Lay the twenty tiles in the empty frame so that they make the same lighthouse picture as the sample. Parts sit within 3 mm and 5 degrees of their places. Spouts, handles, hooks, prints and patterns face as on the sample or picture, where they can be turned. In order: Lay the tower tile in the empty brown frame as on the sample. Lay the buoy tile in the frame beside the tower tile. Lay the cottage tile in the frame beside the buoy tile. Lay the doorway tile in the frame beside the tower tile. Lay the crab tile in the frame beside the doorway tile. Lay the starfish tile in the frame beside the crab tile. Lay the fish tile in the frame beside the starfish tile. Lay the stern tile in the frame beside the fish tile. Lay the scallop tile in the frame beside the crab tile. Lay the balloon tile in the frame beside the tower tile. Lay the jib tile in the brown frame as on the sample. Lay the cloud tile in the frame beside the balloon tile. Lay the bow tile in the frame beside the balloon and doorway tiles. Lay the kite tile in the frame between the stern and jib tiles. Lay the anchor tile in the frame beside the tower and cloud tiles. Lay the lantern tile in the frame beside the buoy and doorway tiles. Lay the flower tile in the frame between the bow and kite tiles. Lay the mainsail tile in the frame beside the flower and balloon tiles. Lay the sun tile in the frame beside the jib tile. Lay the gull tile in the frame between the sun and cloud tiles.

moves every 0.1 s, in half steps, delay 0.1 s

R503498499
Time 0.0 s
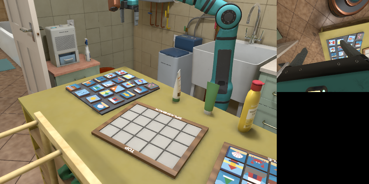C528 R485559572500600500569500427110

hold
R501500496500500500460
R499510489500502500460
R496524480500502500475
R491546465500504500500
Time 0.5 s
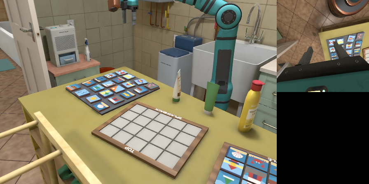C528 R485559571500600500568500427064

R487566453499506502500
R484586444499506502500
R482602437499506502500
R482616435500506500500
R480626434500508500500
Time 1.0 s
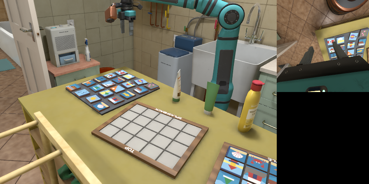C528 R481574562500600500566500425064

R480632434500508500500
R480632434500508500500
R480628434499508502500
R480624436499508502500
R482612441
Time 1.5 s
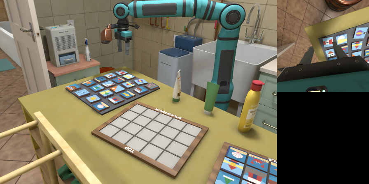C528 R477599550500600501562500421064

R485598451499506502500
R490578461
R494556475
R499536485
R500518494
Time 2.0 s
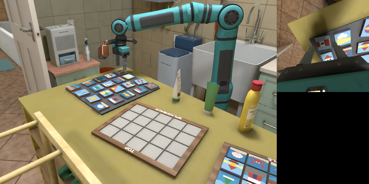C528 R474616542500600501559501419064

hold
hold
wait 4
R504494499
hold
hold
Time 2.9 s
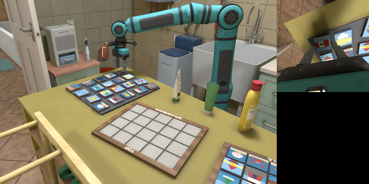C528 R474617541500600500559500419064

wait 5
R504510501498502499500
R504522501
R504530501
R502530501
R502522501
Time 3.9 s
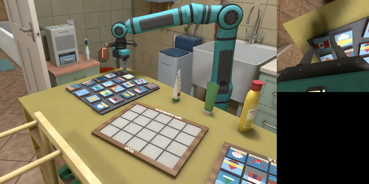C528 R474620541500600500559500419064

R502516501
hold
hold
hold
R503496499500500500483
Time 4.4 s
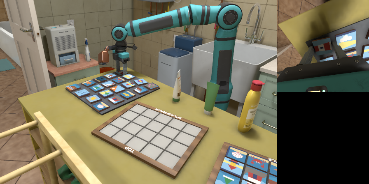C528 R474623541500600499559499419064

hold
hold
hold
hold
hold
R502482501500500500490
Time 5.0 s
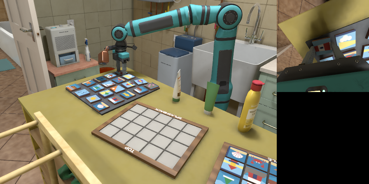C528 R474623541500600499559499419054

R503466499
R504454489500496500500
R507452475500488500500
R513456443500476500500
R518462411500462500500
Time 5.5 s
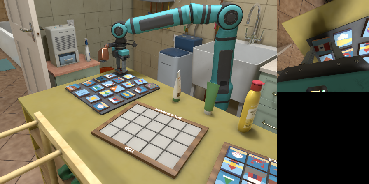C528 R474618540500600500560499420054

R524470375500448500500
R528476347500436500500
R531482331500430500500
R532488323498426499500
R533494319498424499500
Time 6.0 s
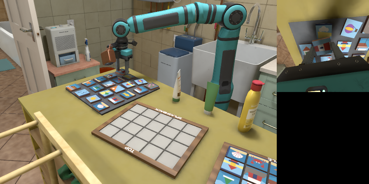C528 R478613518500600501582500443054

R531496318498424499500
R532498316498424499500
R532498316498424499500
R534498317498422499500
R534498317498422499500
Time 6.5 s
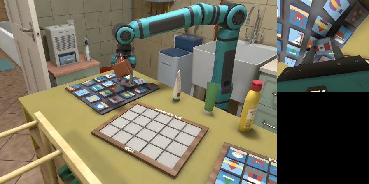C528 R483612484500600501599500489054

R534500317498422499500
R532504316498424499500
R532508316498424499500
R532514316498424499500
R530518320498424499500
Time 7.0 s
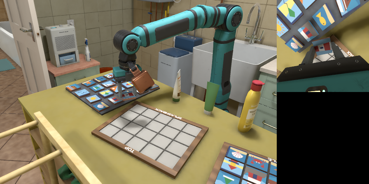C528 R489613450500600501593499538054

R530522326498426499500
R526522346498434499500
R523522371498446499500
R517518408498462499500
R511512443498476499500
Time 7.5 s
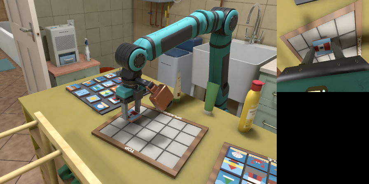C528 R494617419500600501566499575054

R506508470
hold
hold
R500498500
hold
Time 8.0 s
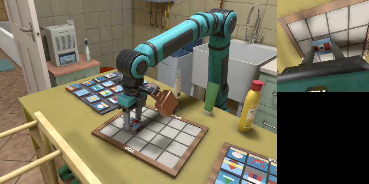C528 R495619412500600500558500581054

hold
hold
hold
R501498503
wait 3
R499496502
hold
hold
R501498503
hold
R501506503
R501512503
R499518502
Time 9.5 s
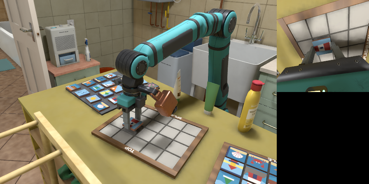C528 R495620412500600500558500581054

R500518500
R502514501
R502510501
hold
hold
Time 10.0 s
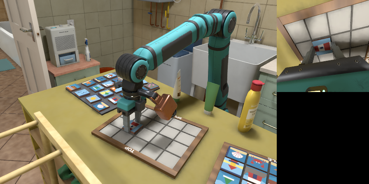C528 R495623412500600500558499581054

hold
hold
R501498503500500500510
R501498503500500500509
hold
hold
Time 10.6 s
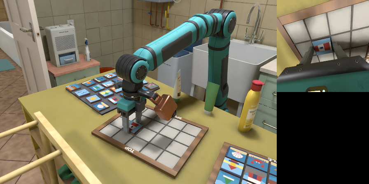C528 R495623412500600500558499581063

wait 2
R502480501
R499466502
R494454511
R488454523500500500497
R472458552500504500500
R454464579500506500500
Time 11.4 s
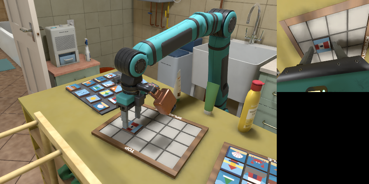C528 R494617414500600500558499581060

R434470613500510500500
R421478638500510500500
R411484653500512500500
R407490660500512500500
R404498662501514503500
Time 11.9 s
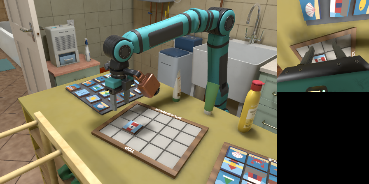C528 R481613435501600500563500578060

R403502663501514503500
R403508663501514503500
R405512664502512501500
R407516660502512501500
R409518655502512501500
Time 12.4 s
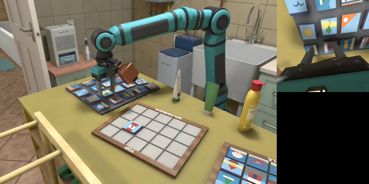C528 R462614466501600499569500572060

R419518637501512503500
R432518616501510503500
R455514582
R472510552502504501500
R486504527
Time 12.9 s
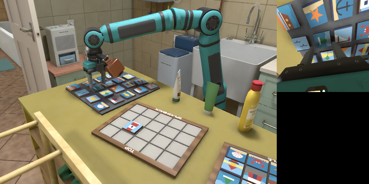C528 R449617489500600499574500568060

hold
hold
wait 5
R505496498
hold
hold
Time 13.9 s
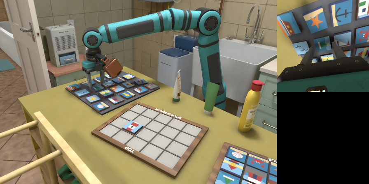C528 R447618491500600500574500567060

hold
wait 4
R503508499
R501518498499500502500
R501526498
R503524499
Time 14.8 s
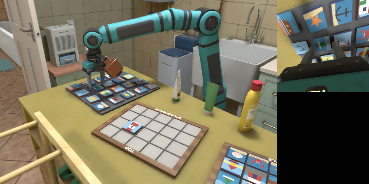C528 R448619490500600500574500567060

R502518501
R502512501
R502506501
hold
hold
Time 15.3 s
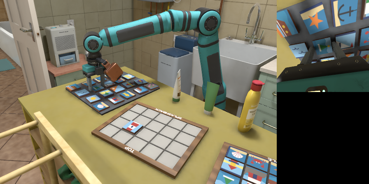C528 R447623490500600500574500567060

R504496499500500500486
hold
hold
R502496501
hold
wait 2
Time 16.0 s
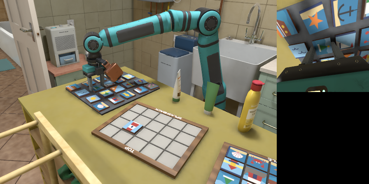C528 R447623490500600500574500567054

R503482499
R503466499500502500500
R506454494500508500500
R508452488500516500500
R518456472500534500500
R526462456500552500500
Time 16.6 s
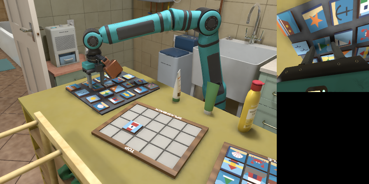C528 R448617490500600500577500564056

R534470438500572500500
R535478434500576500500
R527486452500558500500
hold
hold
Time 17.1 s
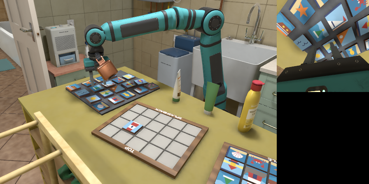C528 R453613480500600500595500530046

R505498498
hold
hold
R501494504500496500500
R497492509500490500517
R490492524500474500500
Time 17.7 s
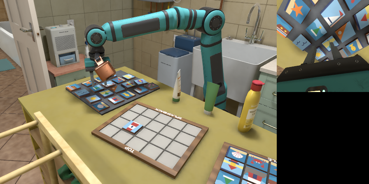C528 R453613479500600500597500525046

R483496538500456500500
R477506549500444500500
R473518554500440500500
R479530543499452502500
R485534531499466502500
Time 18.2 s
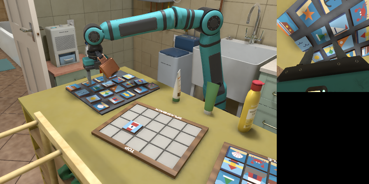C528 R449614486500600500585500552063

R494526517
R499514508502490501500
hold
hold
R503496499500500500500
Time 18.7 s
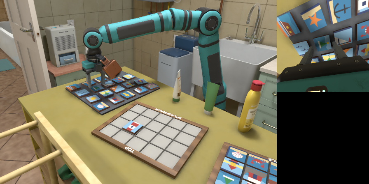C528 R448618490500600500579500562063

R503496499
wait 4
R501508503
R501518503500498500500
R501524503
R502522501
R502516501
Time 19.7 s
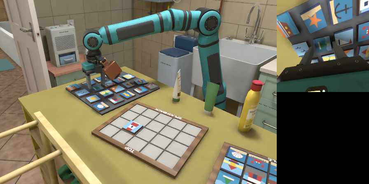C528 R447620490500600500578500562063

R502512501
hold
hold
hold
R503496499500500500483
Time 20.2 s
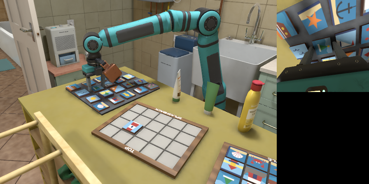C528 R447623490500600500578500563063

hold
hold
hold
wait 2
R504482501
R504466499
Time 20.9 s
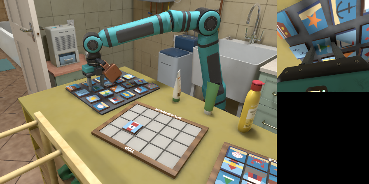C528 R447623490500600500578500563054

R506454496500506500500
R508452488500514500500
R516458472500532500500
R524462455500552500500
R534470438500572500500
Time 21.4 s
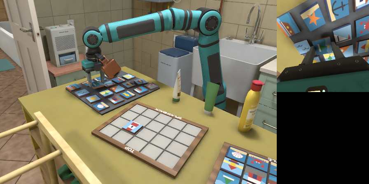C528 R448616488500600500583500555054

R542476428500586500500
R545484418499596502500
R546490414499602502500
R547494413499604502500
R547496413497604501500
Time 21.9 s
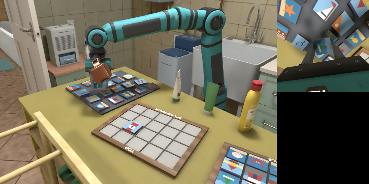C528 R456613474500600500600500501054

R547496413498604499500
R547496413498604499500
R547496413500604500500
R550498411500604500500
R550496411499604502500
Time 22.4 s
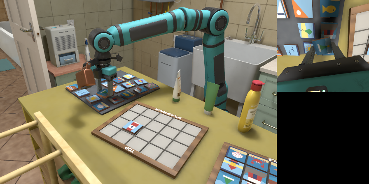C528 R464613457500600500579500438054

R550498411499606502500
R547498413499606502500
R547502413500606500500
R547508413500604500500
R547514413498604499500
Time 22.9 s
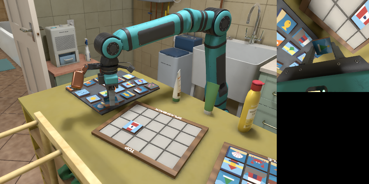C528 R472613441500600500522500402054

R547520413498602499500
R546522416498598499500
R541522425500588500500
R534520438500574500500
R523516457500552500500
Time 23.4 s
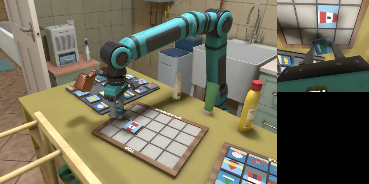C528 R481618424500600500455500411054

R515512474500532500500
R508506488500516500500
hold
R504498499500504500500
hold
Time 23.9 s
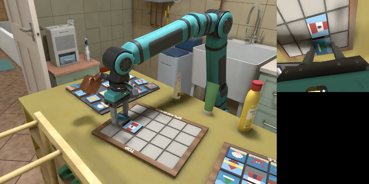C528 R483619420500600500443500418054

hold
hold
hold
hold
R499498502
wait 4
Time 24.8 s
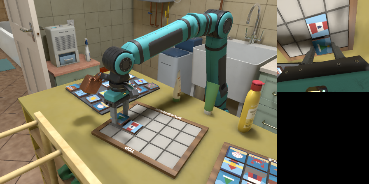C528 R483620420500600500442500418054

hold
R501504503
R501510504501502503500
R501514504
R501514503
R502512501
R502508501
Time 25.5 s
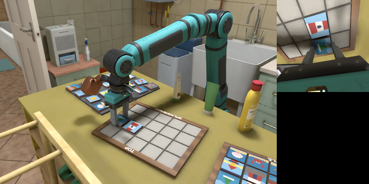C528 R482622421499600501442500419054

hold
hold
hold
hold
R502498501500500500510
R502498501500500500509
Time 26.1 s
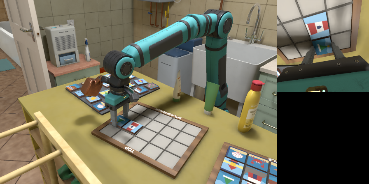C528 R483623421499600501442500419054

hold
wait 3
R501482503
R501466504
R497456514500504500500
R495454528500512500503
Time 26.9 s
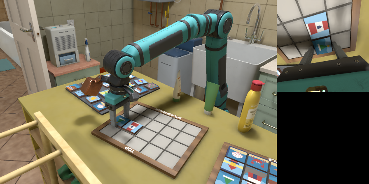C528 R483622421499600501442500419063

R488460559500528500500
R482464595500544500500
R473472634498562499500
R467478662498574499500
R463486682500584500500
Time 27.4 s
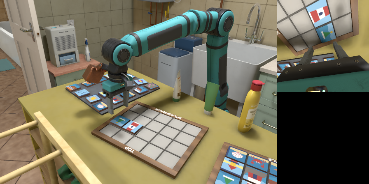C528 R480614432499600501428500431066

R462490690500588500500
R461494692500590500500
R461496694500590500500
R461500694502590501500
R461502694502590501500
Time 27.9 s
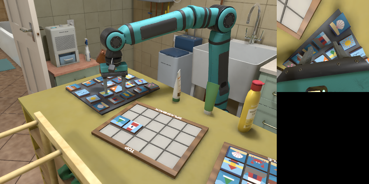C528 R473613467500600499402500480066

R461508694502590501500
R461512694502588501500
R461514692500588500500
R463518686500586500500
R469518665500576500500
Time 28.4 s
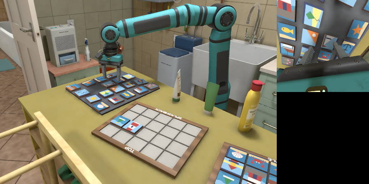C528 R464615506499600499409500542066

R473518639503564499500
R483514598503544499500
R489510562503528499500
R495506532502514501500
hold
